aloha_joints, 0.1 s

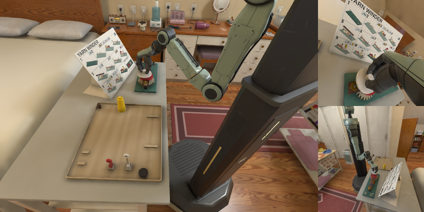R joints -27 -2 128 -1 -89 2, 468 219 131, 0 1 -100, 91 42 0, 16, tips 20 39 148, 31 75 149, 8 74 149, -13 52 68. Torso joints 633. Base. Camera -282 526 630, 62 -35 -70, -45 -89 5
[-0.479, -0.038, 2.238, -0.020, -1.550, 0.042, 0.14, 0.020, 0.039, 0.148, 0.031, 0.075, 0.149, 0.008, 0.074, 0.149, -0.013, 0.052, 0.068, 0.633, 0.000, 0.000, 0.000]

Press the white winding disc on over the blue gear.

[-0.373, 0.031, 2.169, 0.010, -1.543, -0.015, 0.01, 0.022, 0.062, 0.140, 0.029, 0.065, 0.146, 0.007, 0.064, 0.145, -0.013, 0.051, 0.068, 0.633, 0.000, 0.000, 0.000]
